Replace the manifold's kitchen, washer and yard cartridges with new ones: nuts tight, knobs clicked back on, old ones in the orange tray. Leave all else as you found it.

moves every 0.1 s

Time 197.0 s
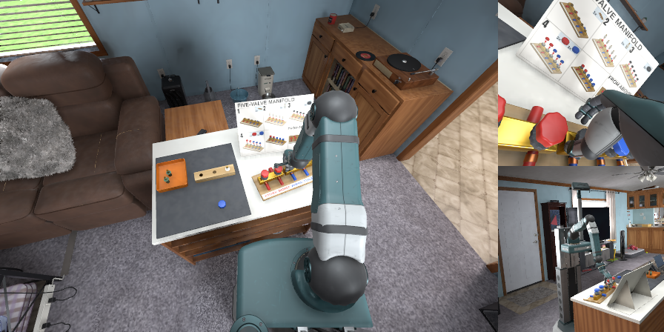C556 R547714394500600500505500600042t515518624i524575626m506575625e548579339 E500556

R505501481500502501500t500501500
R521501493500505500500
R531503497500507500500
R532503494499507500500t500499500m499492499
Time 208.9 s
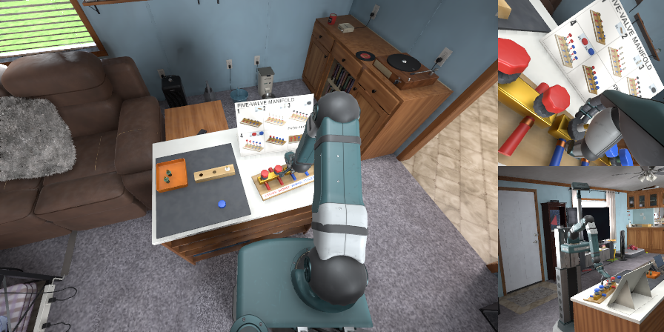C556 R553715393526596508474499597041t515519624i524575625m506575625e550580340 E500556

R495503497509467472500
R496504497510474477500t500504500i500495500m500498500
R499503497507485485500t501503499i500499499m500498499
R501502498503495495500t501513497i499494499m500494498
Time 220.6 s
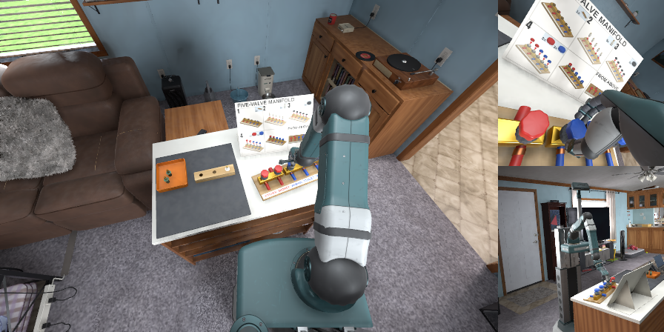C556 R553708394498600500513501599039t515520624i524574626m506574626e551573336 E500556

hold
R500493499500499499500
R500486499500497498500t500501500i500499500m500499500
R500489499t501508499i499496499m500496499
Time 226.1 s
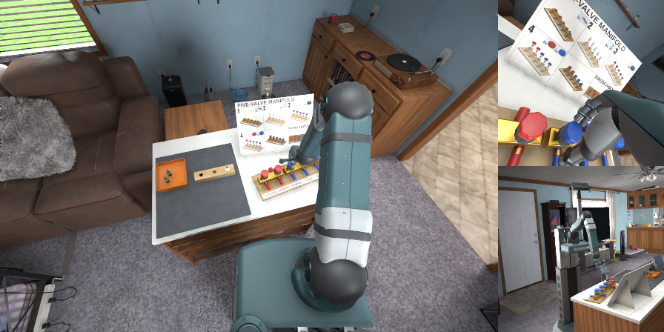C556 R553705394500600500511500599053t515501625i524568625m506570625e551570335 E500556

R500510499t500523499
R500512498t500499499
R500512498t500493500i500506500m500506501
Rt500501499i500506500
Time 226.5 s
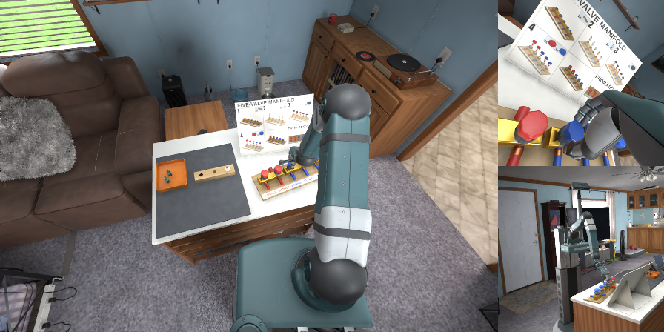C556 R553707394500600501511499599043t515513625i524571625m506572625e551573336 E500556

Ri500505500m500505500
Ri500502500m500502500
Ri500499500m500499500
Rt500501500i500499500
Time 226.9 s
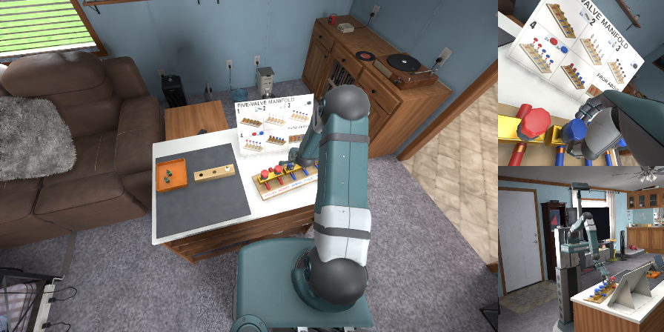C556 R553708394500600500511500599041t515519624i524575625m506575625e551573336 E500556

hold
hold
R500493499
R500487500
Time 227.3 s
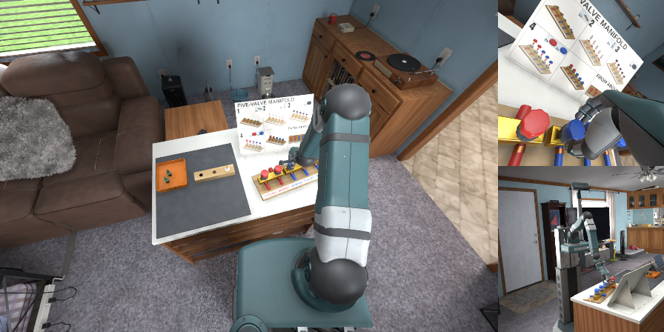C556 R553706394500600500511500599039t515520624i524574625m506574625e551572336 E500556

R500489500t501508499i500497500m500496499
R500496500t502519496i499491498m500491497
Rt503529491i498485497m499485495
R500501500t499495501i500501500m500502501
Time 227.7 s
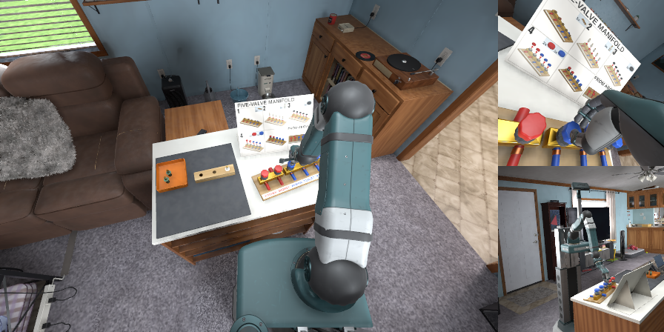C556 R553704394500600500511500599007t517541619i523563623m506563622e551570334 E500556

Rt498488504i501505502m500505503
Rt498484505i501506502m501506503
Rt500497502i501498501m500498501
Rt501508499i500497500m500496499
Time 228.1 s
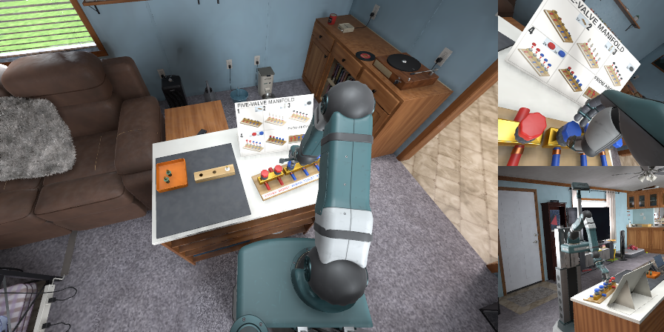C556 R553704394500600500511500599027t515526625i524568625m506568625e551569334 E500556

Rt500504500i500496500m500496500
Rt500508498i499497499m500497499
Rt501515496i499492498m500493498
Rt500502500i500498500m500499500
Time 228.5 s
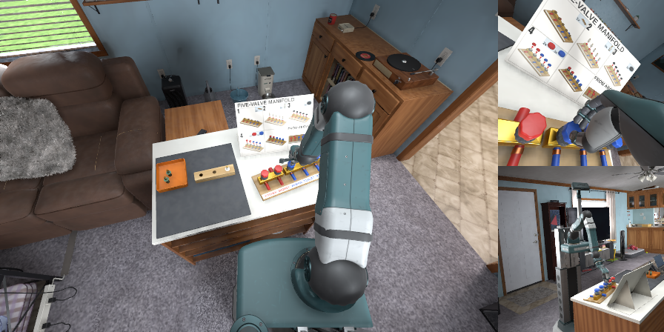C556 R553704394500600500511500599008t516539622i523562624m506562624e551569334 E500556

Rt501507498i500495499m500496499
Rt499495502i501502501m500501501
R500502500t501507498i500496499m500495499
R500505500t499495502i500499501m500499501
R500507500t500506498i499496499m500497499
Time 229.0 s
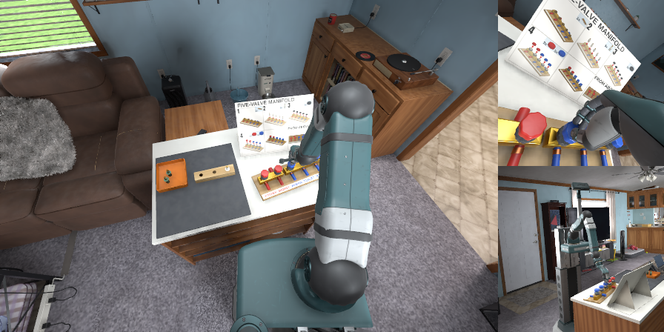C556 R553704394500600500511500599004t516540622i524560624m506559624e551570335 E500556

R500509500t499494502i500500501m500501501
R501513499t500504499i500499500m500498499
R501517499t501508498i500497500m500496499
R501521499t501510497i500497499m500495498
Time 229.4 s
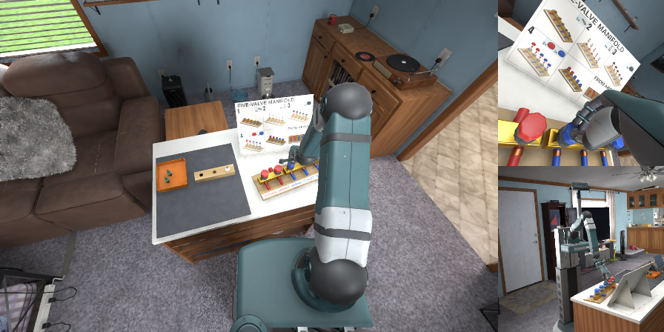C556 R553705395500600502511498599003t516539622i523558624m506558624e551571337 E500556

R501522499t501509497
Rt501507498i500498499m500499500
R501522499t500505499i500498500m500501501
hold
R501520499
R501513499t500504499i500499500m500501500
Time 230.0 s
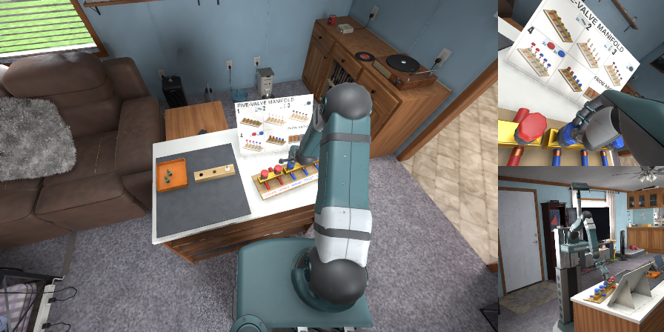C556 R553705396500600502511498599002t516540622i523558624m506555623e551571337 E500556

R501505499t500503499
R501502499t500501500i500501500m500502501
R501500498t500492502i500505501m500506502
R500499498t500488503i501507502m500508502
